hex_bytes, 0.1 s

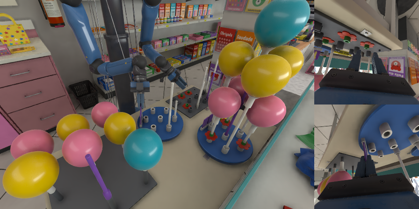R -78 455 566, 4 79 -61, 100 -1 5, 6. L 189 494 842, 72 64 -26, 34 0 94, 34. Base. Camera 1314, 1 62 79, 100 -1 0

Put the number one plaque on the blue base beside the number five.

7F37FD81C80385A803FFF800800800800800800A26800800800
